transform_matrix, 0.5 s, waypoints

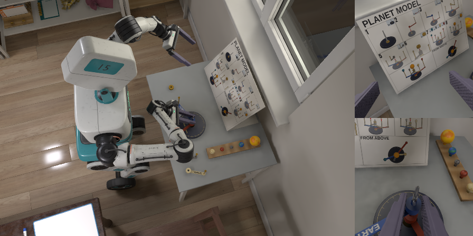R 456 -27 99, 76 -9 -64, -11 -99 0, 27. L 481 281 266, 69 -27 -68, -33 -94 4, 128. Base. Camera 256 -583 1646, 7 35 -93, 99 -14 3
right matrix: 0.637 -0.115 0.762 0.456 -0.072 -0.993 -0.090 -0.027 0.767 0.002 -0.641 0.099; gripper: 0.027
left matrix: 0.647 -0.333 0.686 0.481 -0.200 -0.942 -0.268 0.281 0.736 0.036 -0.676 0.266; gripper: 0.128
base: 0.000 0.000 0.000

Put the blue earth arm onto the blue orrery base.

right matrix: 0.636 -0.115 0.763 0.456 -0.072 -0.993 -0.090 -0.026 0.768 0.003 -0.640 0.070; gripper: 0.041
